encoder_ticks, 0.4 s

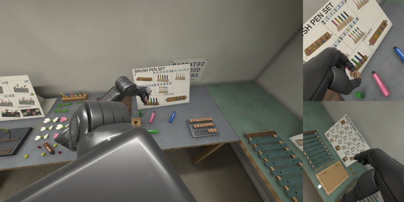R joints -7 119 22 99 109 -62 21, 442 -412 481, 0 0 -100, 100 0 0, 96, tips 15 -12 123, 21 106 124, 4 106 125, -13 107 122, -28 104 102. L joints -35 31 47 136 41 -79 33, 253 457 165, 11 -15 -98, -82 -57 0, 5, tips 15 -32 124, 15 -61 125, 7 -45 63, -10 -42 56, -22 -41 51. Torso joints 380. Base. Head 57 48. Camera 32 65 670, 37 55 -75, 83 -55 0
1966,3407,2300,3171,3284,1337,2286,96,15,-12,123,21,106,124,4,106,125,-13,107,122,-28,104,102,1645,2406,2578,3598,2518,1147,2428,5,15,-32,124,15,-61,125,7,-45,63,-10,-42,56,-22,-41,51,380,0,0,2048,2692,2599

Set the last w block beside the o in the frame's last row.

1967,3405,2299,3172,3283,1337,2286,96,15,-12,123,21,106,124,4,106,125,-13,107,122,-28,104,102,1928,2442,2167,3639,2225,938,2710,0,19,-64,110,22,-30,110,7,-45,63,-10,-42,56,-21,-41,52,380,0,0,2048,2691,2599
